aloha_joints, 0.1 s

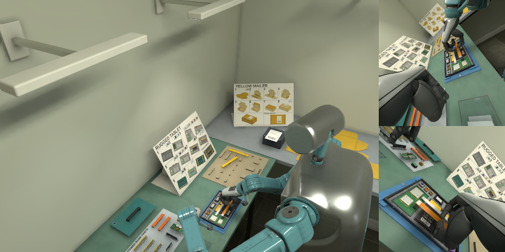R joints 27 3 -54 117 -13 -103 51, 402 -2 26, -1 0 -100, 100 -1 -1, 1, tips 18 34 106, 19 56 108, 7 43 67. L joints 71 64 -77 110 90 -48 -25, 457 220 71, 0 0 -100, -43 90 0, 0, tips 21 -43 80, 18 -44 123, 6 -43 74. Torso joints 292. Base. Camera 14 922 1145, 46 -70 -55, -84 -54 -2
[1.243, 1.118, -1.350, 1.925, 1.574, -0.846, -0.442, 0.00, 0.021, -0.043, 0.080, 0.018, -0.044, 0.123, 0.006, -0.043, 0.074, 0.463, 0.056, -0.948, 2.038, -0.233, -1.805, 0.881, 0.01, 0.018, 0.034, 0.106, 0.019, 0.056, 0.108, 0.007, 0.043, 0.067, 0.292, 0.000, 0.000, 0.000]

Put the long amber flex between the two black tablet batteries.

[1.243, 1.118, -1.350, 1.925, 1.574, -0.846, -0.443, 0.00, 0.021, -0.044, 0.081, 0.018, -0.046, 0.123, 0.006, -0.043, 0.074, 0.447, 0.065, -0.952, 2.021, -0.234, -1.770, 0.891, 0.00, 0.018, 0.038, 0.105, 0.020, 0.052, 0.106, 0.007, 0.043, 0.067, 0.292, 0.000, 0.000, 0.000]
